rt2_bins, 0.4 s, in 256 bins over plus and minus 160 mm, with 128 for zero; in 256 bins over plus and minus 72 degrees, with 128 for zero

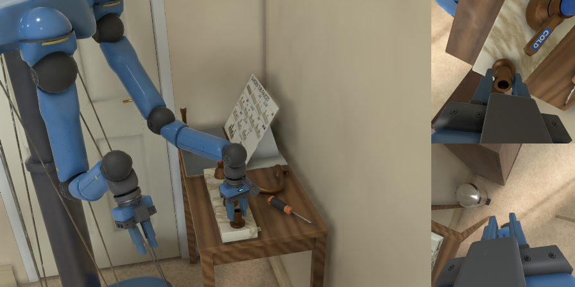R 331 -426 232, 29 -24 -93, -64 -77 0, 24. L 529 -78 82, 0 1 -100, 80 60 0, 38. Base. Camera 654 -1325 1009, -13 88 -47, 99 12 -6

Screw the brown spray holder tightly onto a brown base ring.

0 128 128 128 128 128 128 191 128 128 129 128 128 133 195 128 128 128
